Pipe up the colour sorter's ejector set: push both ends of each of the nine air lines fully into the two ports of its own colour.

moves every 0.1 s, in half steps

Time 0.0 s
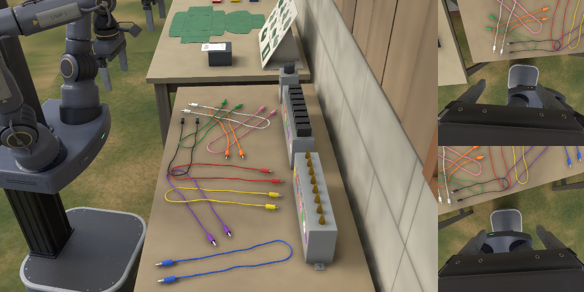C536 R419648540500600500479500402110e348597508 L441637620500600500479500402110e374598654

R498498499500500500460 L497498501500500500460
R500506491498498495460 L500510496500500496460
R504518480498496487460 L503526490497500489460
R509530466495492479460 L506544485494500481500
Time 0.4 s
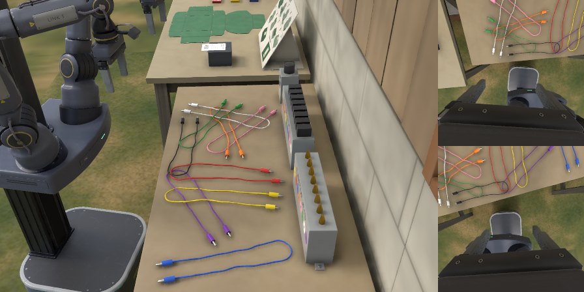C536 R420649538504600499480500402093e346597507 L442639619503600499479500402110e372598655

R514540458496490470460 L511556481495500472500
R513542455494488465460 L512562479495500468460
R513540455495488463460 L510560478493500467460
R514540458495488463468 L510558478491500467460
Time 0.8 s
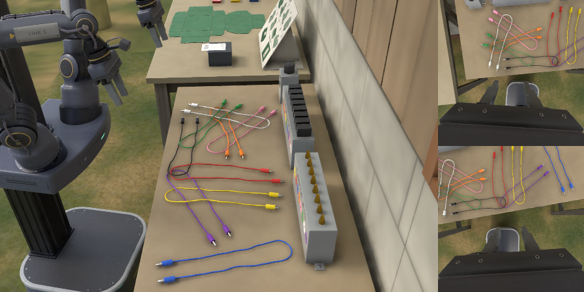C536 R424659528530595497489500401037e334598503 L445654614527596495479501402045e364599659

R515540456495488463500 L512558479492500466500
R516542454497488464500 L513562480492500466500
R516542454500488463500 L514564478493500467500
R514538458499490468500 L512556479493500471500
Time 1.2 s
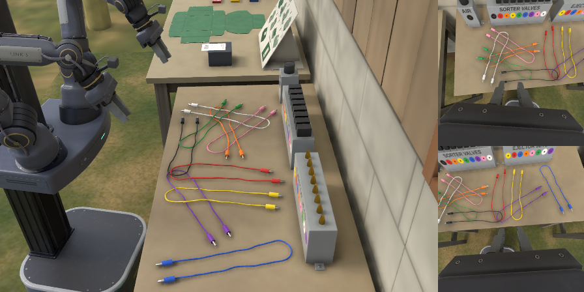C536 R427669518554584499498500400027e323600501 L448667609549586490479501402027e359600662

R509528466499492477500 L507542483494500481500
R506516481501496487500 L505526491497500489500
R502506492
hold
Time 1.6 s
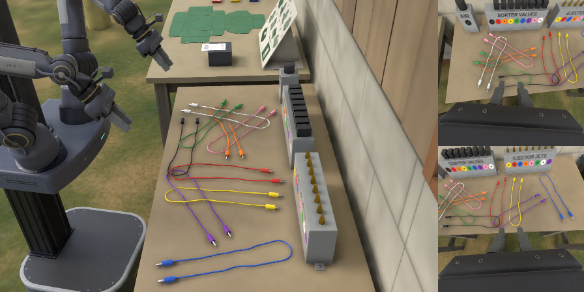C536 R429672515561579501501500400027e319601501 L449672608555583488479500402027e359600662

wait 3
L497498501
R499498502
L497498501
hold
hold
B501499501
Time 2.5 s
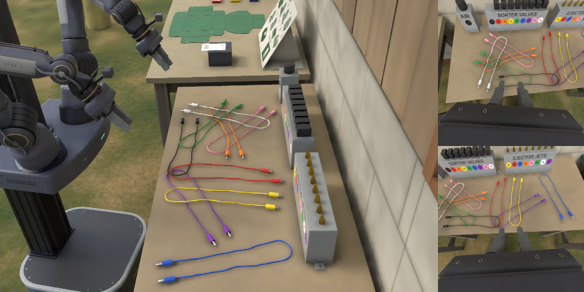C536 R429672515561579501501500400027e320601501 L449672608555583488479500402027e359600662

B507496504
B519491510
B532485516
B543480522
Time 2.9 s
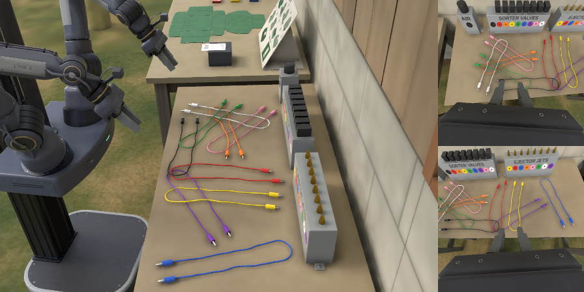C536 R439671512561579503504500400027e328601496 L455671606556582490483500402027e363600658

B551476526
B555475529
B558473530
B556474529
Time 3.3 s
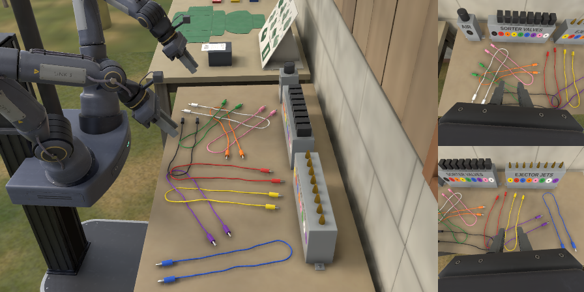C536 R466672506560579508513500401027e355601481 L475672600556583495491500400027e377600645

B551476526
B543480523
B533485518
B523489512
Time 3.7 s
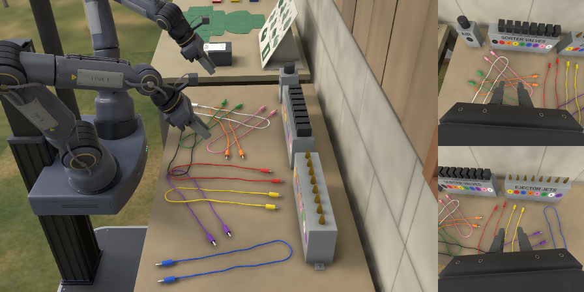C536 R484672503560579512519501402027e379601470 L488672598556583498497500400027e389600635

hold
hold
hold
hold
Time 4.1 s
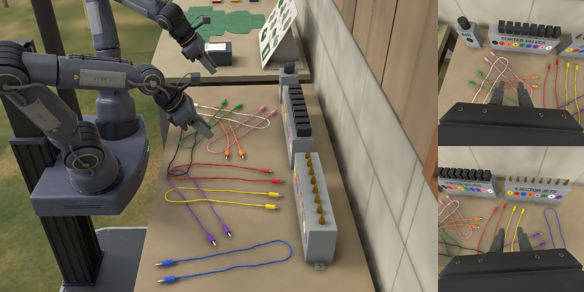C536 R486671503560579512519500402027e382601469 L489671597557582499498500400027e390600634

hold
hold
hold
hold
R505502478 L505508482
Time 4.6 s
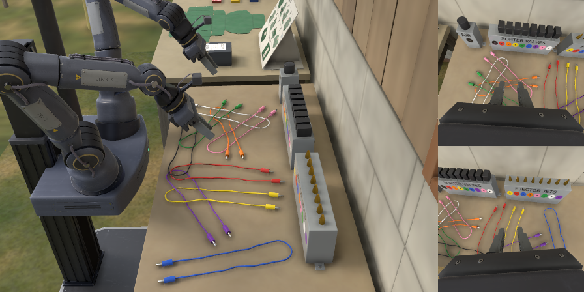C536 R487672502560579512519500402027e382601469 L489672597556583499498500400027e391600634

R513506452499504502500 L513518459
R522510423499508506500 L523528433501502503500
R528510404499514511500 L529534418500504504500
R533512395499518513500 L532540408499506506500
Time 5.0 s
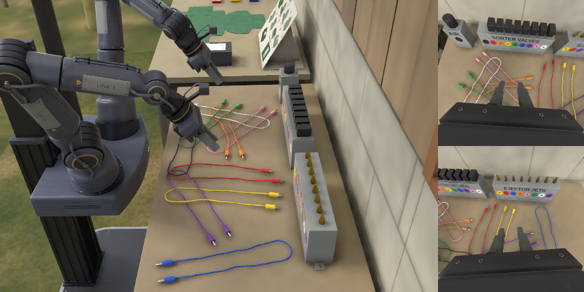C536 R491673488557582508514501401027e385600470 L494677585555584498496500400027e404598630

R533512390498518515500 L533542406501506507500
R532512392498518515500 L532540408502506505500
R530512391498520515500 L531540407499506506500
R528512395499522513500 L530538409499508506500
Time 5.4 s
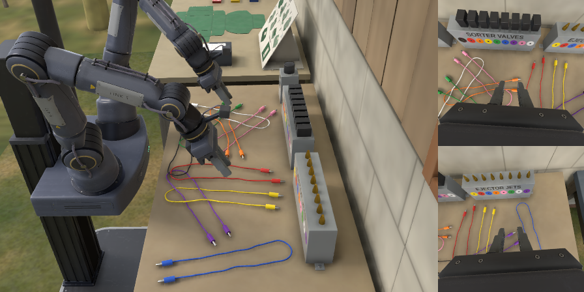C536 R498676468549587502502501400027e397598473 L500685567551586497493501400027e425599619

R529512393499522513500 L531538410501508507500
R529512393499520513500 L532538408501508507500
R532512392501518514500 L533540406501506507500
R531510394500516512500 L531540407501506507500
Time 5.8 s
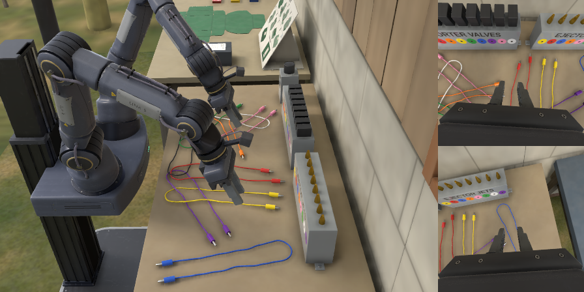C536 R504679445539592496487501401027e415600474 L508694548546589495488500401027e441605604

R529510402500512509500 L530538412501508507500
R520508422 L531538410501508507500
R516504447 L531540410501508507500
R506500476 L530540409499506506500
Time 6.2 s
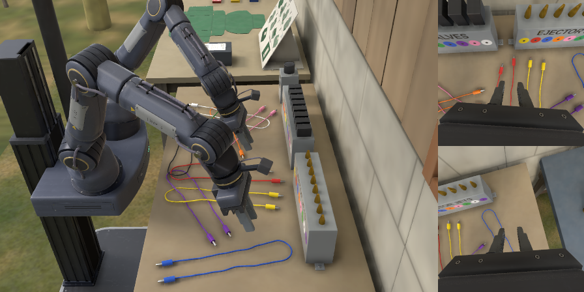C536 R511681425533594494480500402027e427606471 L516703526539592494482501402027e454615589

L531540410499506506495
L532538413502506505500
R498496504500502500500 L530542412502506505500
L528550415
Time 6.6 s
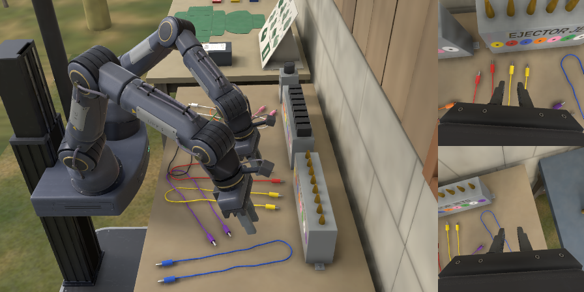C536 R511681424534594493480500402027e428606470 L523712507534594493478501402023e462630573

R499498502500500500500 L527556426499502502500
L520546447
L514532467498502499500
L506514485
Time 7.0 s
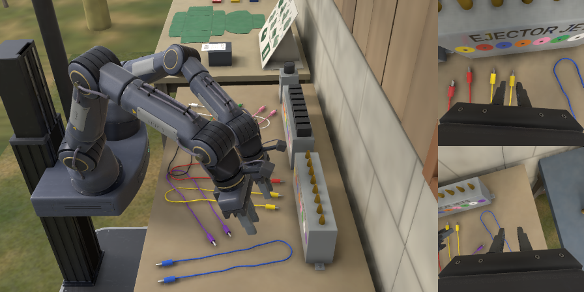C536 R511682424534594494480500402027e428606470 L527723494533594493477500403022e465645560

hold
hold
hold
L499498502
hold
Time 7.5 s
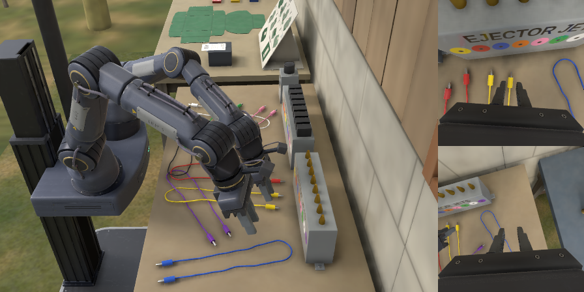C536 R511681424534594494480500402027e428606470 L528723493533594492476500403022e465646560

R496496503
hold
hold
R498498504
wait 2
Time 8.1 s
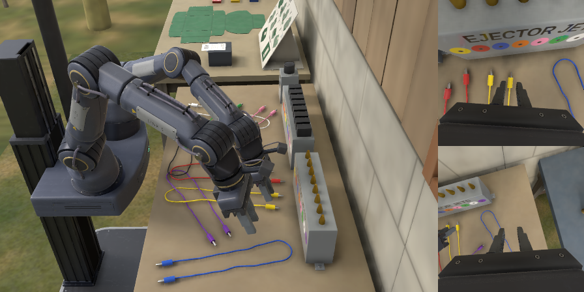C536 R511681424534594494480500402027e428606470 L528723493533594492476500403022e465646560

L496518503
L495536504
L497544505e512526500
L499538502
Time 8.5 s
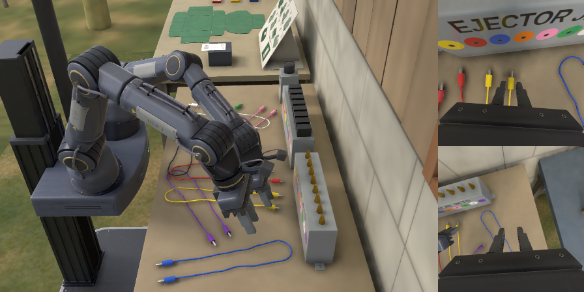C536 R511681424534594494480500402027e428606470 L527731494533594492476500403022e466649560

L497530501
L497520501
hold
L498502504
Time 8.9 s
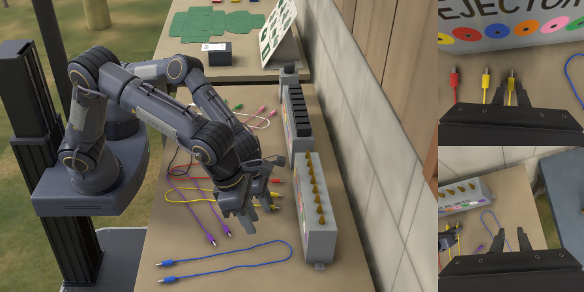C536 R511681424534594494480500402027e428606470 L527735494533594492476500403022e466652559

L499498502500500500478
hold
hold
hold
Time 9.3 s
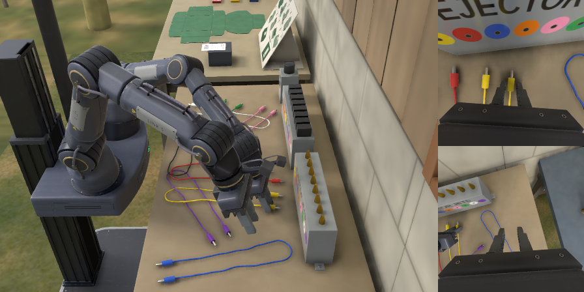C536 R511681424534594494480500402027e428606470 L527735494533594492476500403019e467652559

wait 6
L498498504
hold
hold
hold
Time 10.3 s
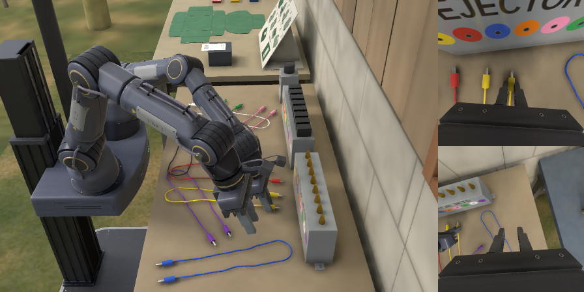C536 R511681424534594494480500402027e428606470 L527735494533594492476500403012e467652559

L489480503
R499500506 L480458507
R503506524 L480434523500498500500
R509516546 L485422544500496500500
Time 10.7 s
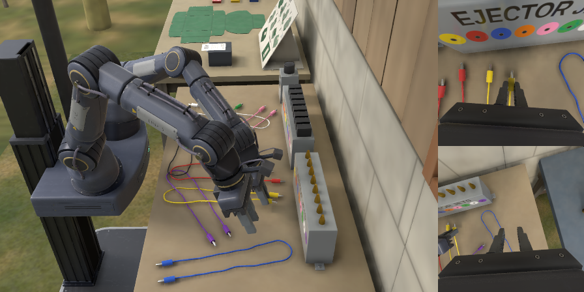C536 R511682426533594494480500402027e427606471 L525727495533594492477500403012e465644562

R517528573 L500422566500494500500
R520538593500502500500 L512432582500494500500
R523544604 L521440591500494500500
R523542604 L517450594500494500500
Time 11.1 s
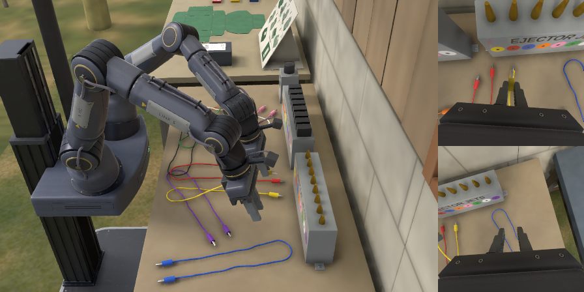C536 R516690443533594493479500402027e429604476 L527712511534594493481500402012e464631575

R523542604500502500500 L511466600502492501500e498464574
R523544604 L506482609502492501500
R524542602500502500500e537504550 L505496608500494500500
R523544604 L503498611500494500500
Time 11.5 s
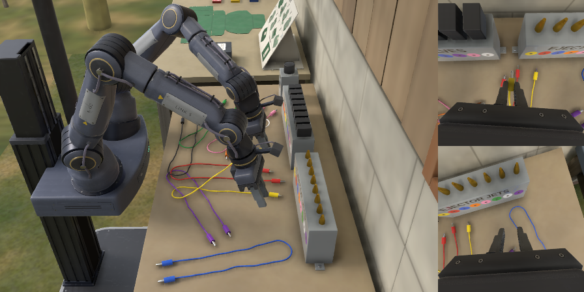C536 R521699465533594493478500403027e435605484 L529708533534594495486500401012e462623591

R523542607500502500500 L504498614500492500500
R522542601501502498495 L502498608499492502500
R522542601501502498500 L503498607500494500500
R522546601 L504498609500494500500
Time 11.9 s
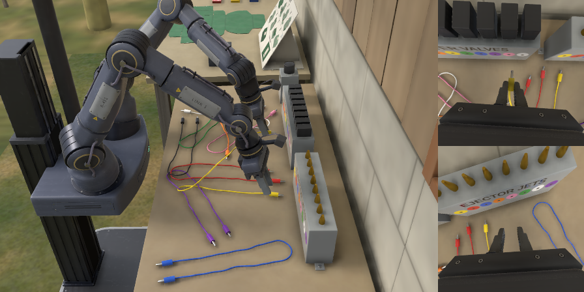C536 R526709486533594492476500403027e443607497 L530708556534594497491500400012e458617606

R523554599 L503500611502494501500
R521560589500500500500 L503500611502494501500
R514550565 L504498609500494500500
R507534541 L506502601500494500500e484502558
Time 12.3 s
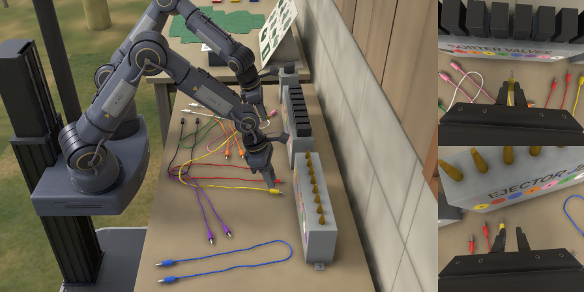C536 R530721505533594492476500403022e451614509 L531708579534594498495500400012e453615618

R503516520 L515528581
L527552558500498500500
L528552532500498500500
L519534511
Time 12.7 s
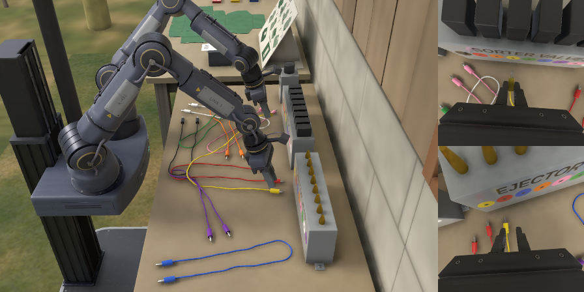C536 R531723507533594492476500403022e453616511 L535717593533594499497500400012e456620624

R496498498 L507514499
hold
hold
hold
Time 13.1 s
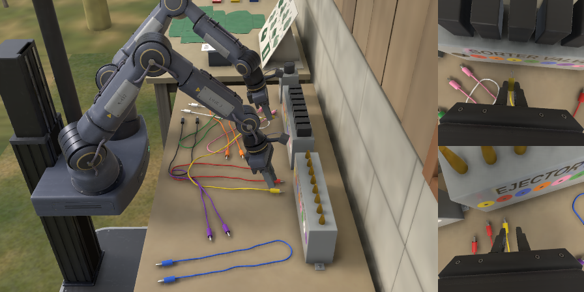C536 R531723507533594492476500403022e452615511 L536719593534594499498500400012e458621624

hold
hold
R498500499 L499498497
R499500497
L497498496
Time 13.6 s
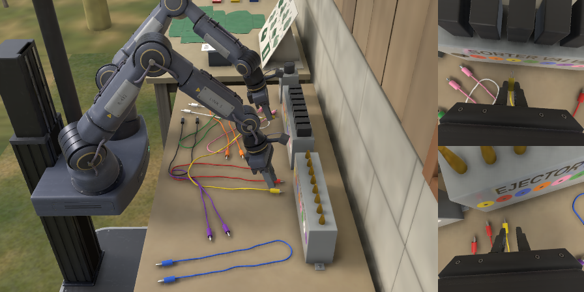C536 R531723507533594492476500403022e453616511 L537719592534594499498500400012e458621624

hold
L498498499
hold
R499508506500498500500 L507500499
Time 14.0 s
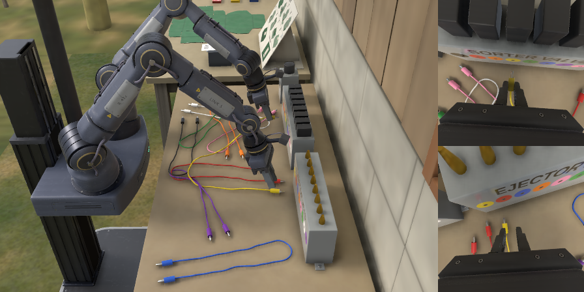C536 R531723507533594492476500403022e453616511 L537719592534594499498500400012e458621623

R503524520500494500500 L521500500
R505540523500492500500 L528500499501500498500
R504544518 L523500499
R501536507 L517498498
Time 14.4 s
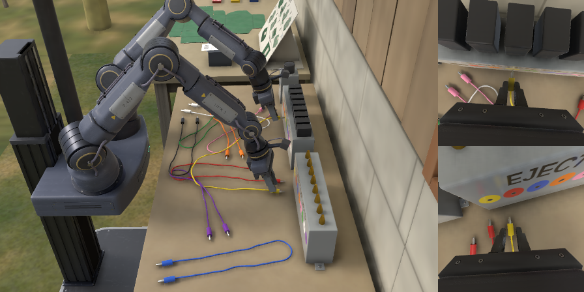C536 R532731511533594493480500402022e457620513 L542719592534594499498500400012e461624623

R499526502 L517498498
R498514499501500498478 L521496500499500497500
L528496499500500496500
L535494499500500491500
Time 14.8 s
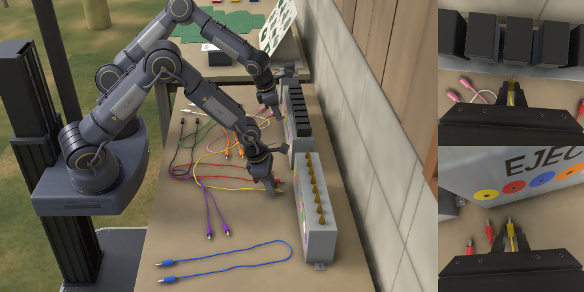C536 R532734511534594494480501402022e458622513 L545719592534594500498501400012e463626622

L539492499500500488500
L544492499499500486500
hold
L532490499499500486500
hold
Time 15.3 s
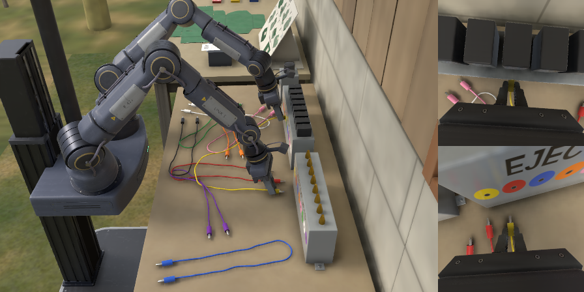C536 R532734511534594494480501402012e459622513 L547719592535594500497501400012e464627621

L521492500499500490500
L502496501499500497500
L491498500498500499500
L491498500500500500500
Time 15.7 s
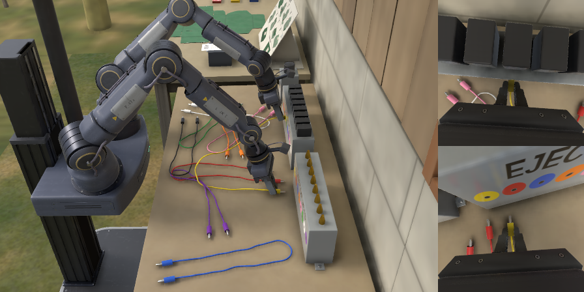C536 R533734511534594494480501402012e459622513 L547719592535594499497500400012e463626621

hold
hold
R491486500 L498498499499500502515
R483470502 L503498499
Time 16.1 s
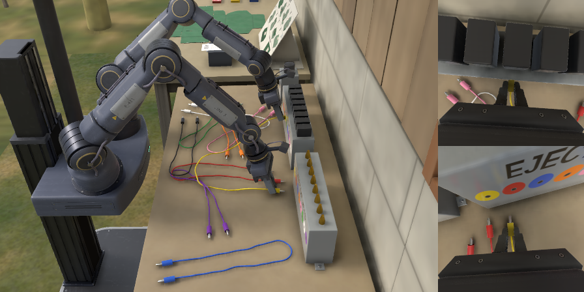C536 R532732511534594494480501402012e458621513 L547719592534594499497500400012e463626622

R477444504498496499500
R477426505497490501500
R485416510499486502500
R499424513500484500500 L498496499
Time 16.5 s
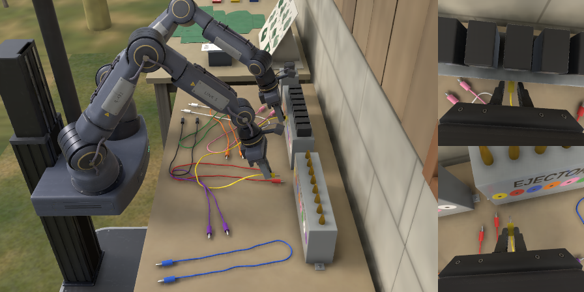C536 R528719513534594495486500401012e449612511 L547719592534594499497500400027e464627622

R520462513500482500500 L494480499
R534500509500482500500 L488462498500502500500
R529522505 L471448486500514500500
R518522501 L454448475500530500500
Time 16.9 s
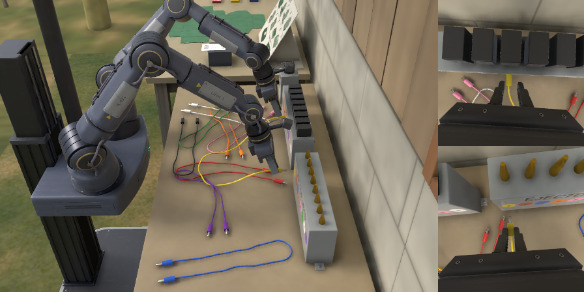C536 R534717515534594499497500400012e451614508 L544713591534594498493500400027e460623623

R504512500 L443468462500546500500
L439494453500560500500e481496535
L442510452500564500500e492508535
L444512453500564500500e498512533
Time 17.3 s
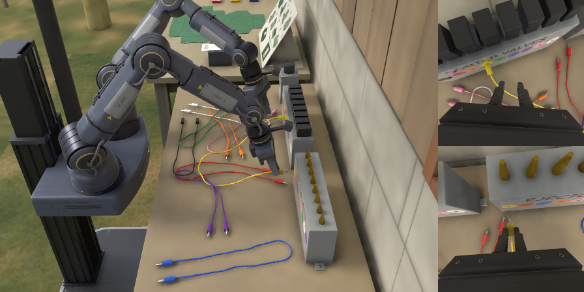C536 R534718515534594499497500400012e452615508 L531710581530594483450500413027e455620629

L445512451500564500500
R498498499 L445512454500564500495
L445514454500564500500
L444520453499566502500
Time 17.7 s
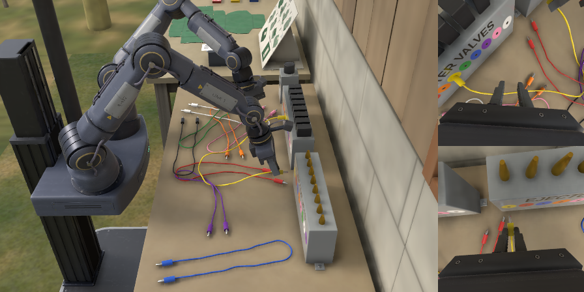C536 R534718515534594499497500400012e452615508 L521712572521594473420501440027e455624634

L444534453499566502500
L447542455500562500500
L457542462500542500500
L469532474500520500500
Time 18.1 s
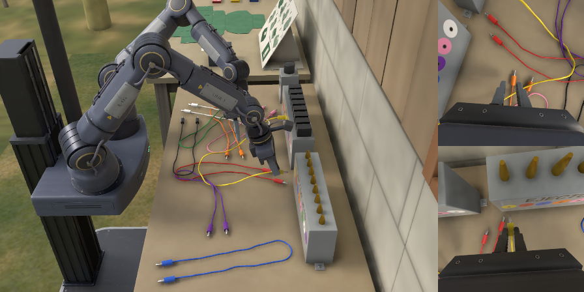C536 R534718515534594499497500400012e452615508 L510722562507594467402500479022e461631636

L483518486
hold
L497498501500500500500
hold
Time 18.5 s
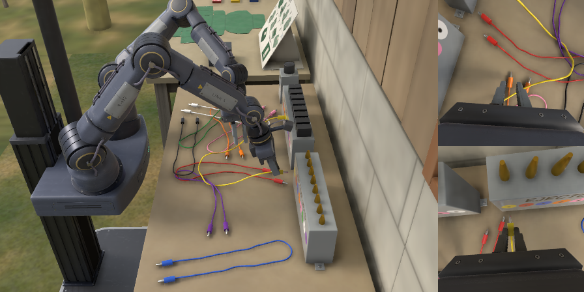C536 R534718515534594499497500400012e452615508 L509723561506594467402500481022e462631635

R500498500 L500502500
R512498500 L500518500500502500500
R524500497 L499536502
R524500497 L498544504500502500500e519530503
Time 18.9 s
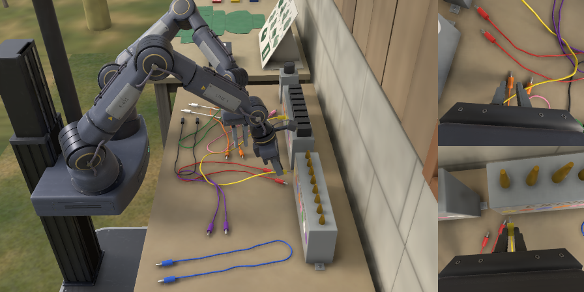C536 R538718514534594499497500400012e454616508 L509728562506594467402500482022e463633635

R519498499501498498500 L499540502
R516498500 L497528501
R519498499 L498520499500500500478
R523496499499500497500 L498510499
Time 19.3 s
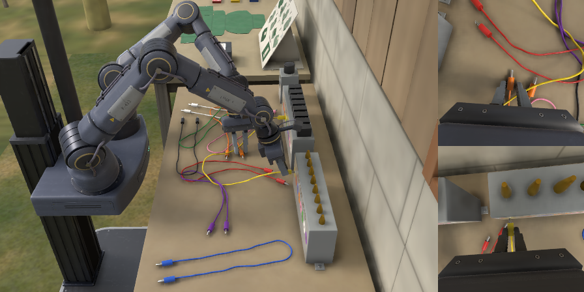C536 R541718514534594499498500400012e456618508 L509734562506594466402500483022e466638635

R530496499499500493500
R533494498500500488500
R542492498501500487500
R536490497501500487500
